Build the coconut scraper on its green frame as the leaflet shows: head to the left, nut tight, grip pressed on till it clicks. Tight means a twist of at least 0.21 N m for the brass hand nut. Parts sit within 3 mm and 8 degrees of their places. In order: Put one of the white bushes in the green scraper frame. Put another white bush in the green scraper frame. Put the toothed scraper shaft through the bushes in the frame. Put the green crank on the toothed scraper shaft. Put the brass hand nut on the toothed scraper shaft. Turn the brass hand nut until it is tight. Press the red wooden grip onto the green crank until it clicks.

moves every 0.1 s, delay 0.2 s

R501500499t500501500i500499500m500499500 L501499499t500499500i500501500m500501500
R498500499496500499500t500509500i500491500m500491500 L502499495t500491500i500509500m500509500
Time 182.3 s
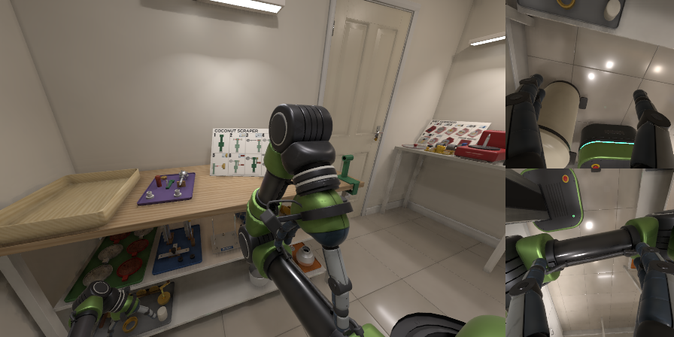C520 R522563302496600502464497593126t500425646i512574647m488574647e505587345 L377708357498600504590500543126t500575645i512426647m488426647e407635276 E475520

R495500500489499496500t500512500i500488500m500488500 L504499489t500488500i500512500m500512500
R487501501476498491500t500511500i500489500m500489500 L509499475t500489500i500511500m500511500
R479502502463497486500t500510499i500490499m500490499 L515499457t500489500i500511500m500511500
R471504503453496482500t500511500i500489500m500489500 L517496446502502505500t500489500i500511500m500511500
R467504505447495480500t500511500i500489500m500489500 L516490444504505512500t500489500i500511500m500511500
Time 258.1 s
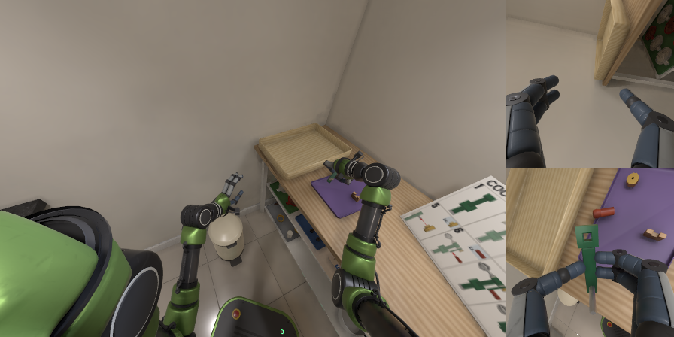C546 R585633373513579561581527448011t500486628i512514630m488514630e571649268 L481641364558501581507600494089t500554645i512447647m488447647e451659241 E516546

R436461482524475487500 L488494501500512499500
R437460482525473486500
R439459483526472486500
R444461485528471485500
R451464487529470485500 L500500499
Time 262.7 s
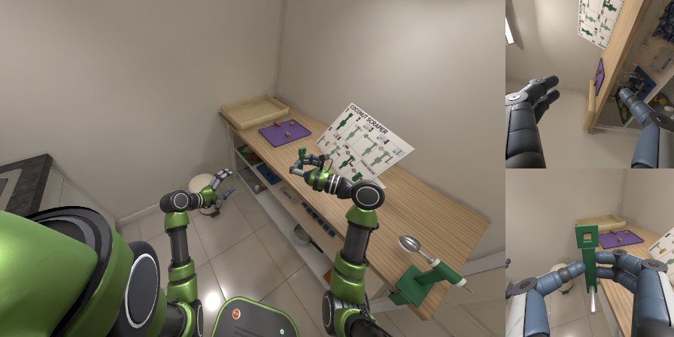C546 R544605365471520593595497531011t500486628i512514630m488514630e564654258 L475639366572500570507599493089t500554645i512447647m488447647e451660253 E516546

B498490498
B496481497
B493473496
R505498494501500500500 B490465494
B489458493
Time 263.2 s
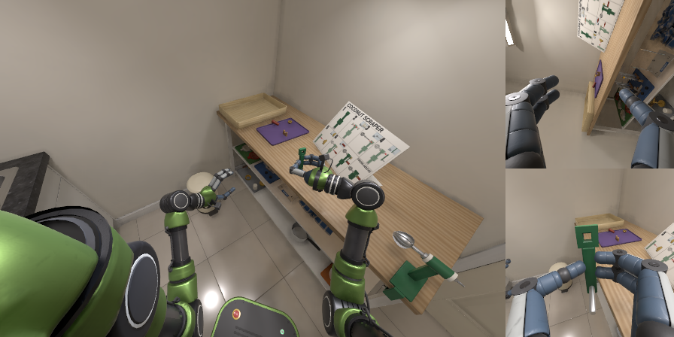C546 R544606364471521593595497531011t500486628i512514630m488514630e567654255 L476640365572500570507599492089t500554645i512447647m488447647e455660250 E516546

B487451492
B486446491
B484441490
B483437489
B482433488
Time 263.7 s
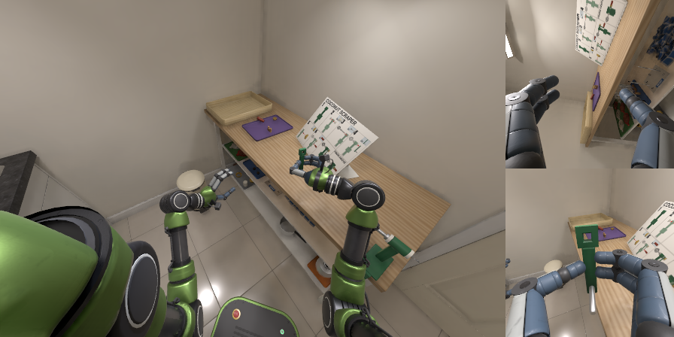C546 R544606364471521593595496531011t500486628i512514630m488514630e567654255 L476639365572500570507599492089t500554645i512447647m488447647e455660250 E516546

B482431488
R501499499 B482429488
B481429488
B481430488
B481432489
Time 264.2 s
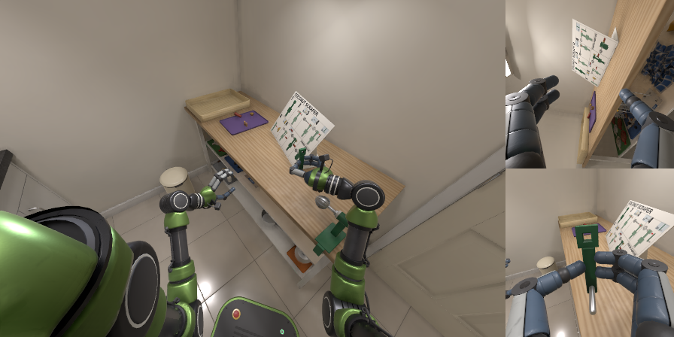C546 R544606364471520593595496531011t500486628i512514630m488514630e567654255 L476639365572500570507599493089t500554645i512447647m488447647e455660250 E516546

B482434489
Rt500508497i500492496m500493497 B483437489
B485441490
B487447491
B488453492
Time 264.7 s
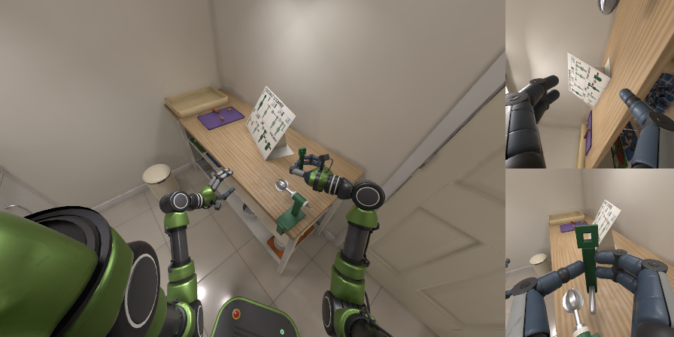C546 R544606364471520593595496531011t500486629i512514630m488514630e566654256 L475639365572500570507599493089t500554645i512447647m488447647e454660251 E516546

B489460493
B491467495
B494475496
B496483497
B498491498
